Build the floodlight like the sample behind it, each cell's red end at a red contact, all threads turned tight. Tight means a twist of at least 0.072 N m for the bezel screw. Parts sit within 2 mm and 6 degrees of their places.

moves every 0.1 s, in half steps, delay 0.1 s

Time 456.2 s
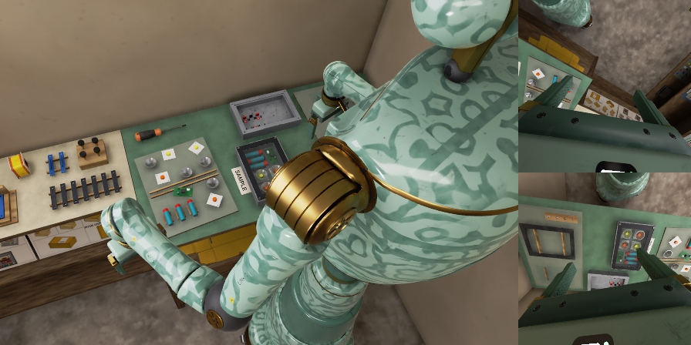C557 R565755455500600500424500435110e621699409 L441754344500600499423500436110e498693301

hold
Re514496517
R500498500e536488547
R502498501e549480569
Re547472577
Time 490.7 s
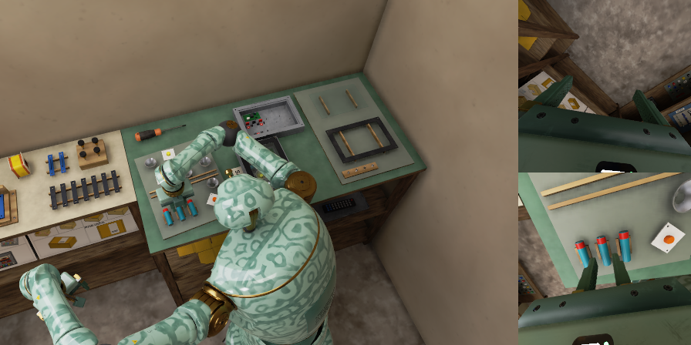C557 R448821415500600501590499544027e489786471 L378817331501600500444501417110e429750281

hold
R502498501
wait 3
R501514498
R500532497502500501500
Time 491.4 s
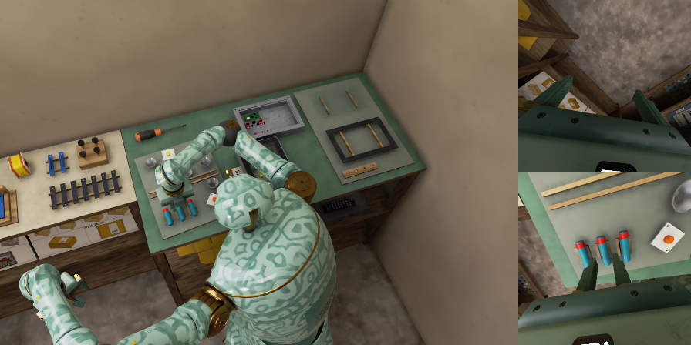C557 R448821415500600501590500544027e490786471 L378817331501600500444501417110e429750281

R501542498
R501540498
R501532498
R500520500
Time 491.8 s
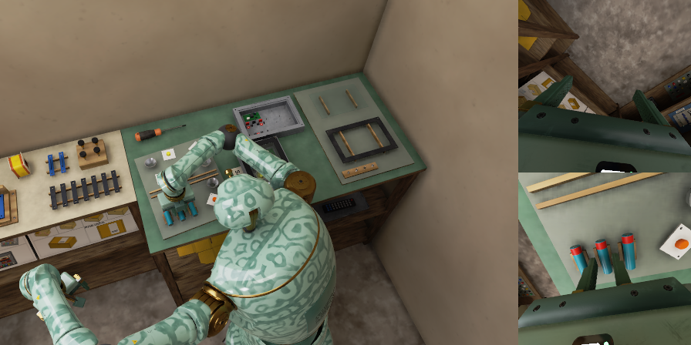C557 R448830414500600501590500544027e489792471 L378818331501600500444501417110e429750281

R500508500
hold
hold
R503498500500502500482
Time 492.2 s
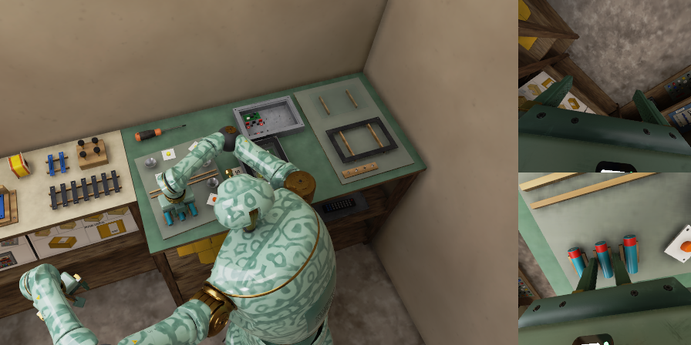C557 R448831414499600501590500544027e489795471 L378817331501600500444501417110e429750281

hold
R501498498500500500500
hold
hold
R502500501
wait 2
R500474500e498486499
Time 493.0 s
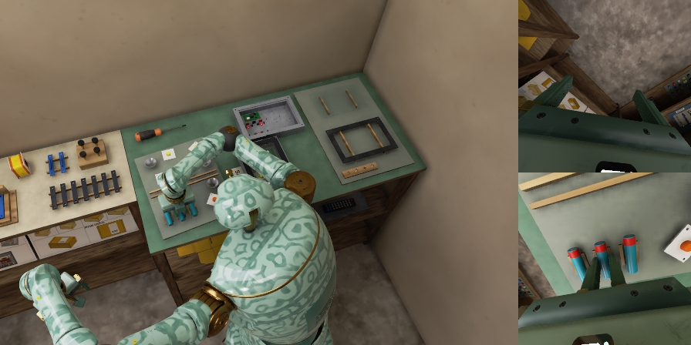C557 R448831414500600501590500543017e489795471 L378817331501600500444501417110e429750281

R503450503
R516434519499500502500
R530434539499502504500
R546444569498502506500e569452557
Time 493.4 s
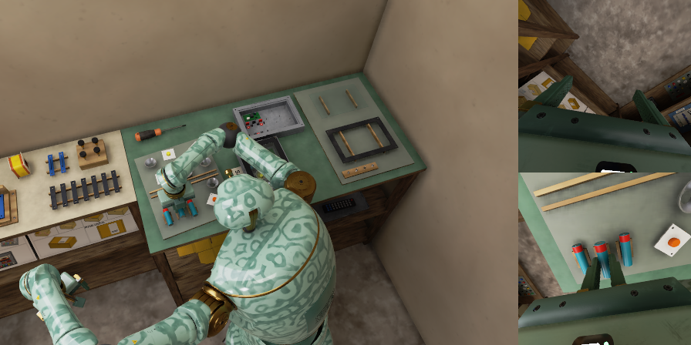C557 R449823416499600501590500543017e491788473 L378818331501600500444501417110e429750281

R561460589496502507500
R569480601496502507500
R572494604496502507500
R572500607496504507500
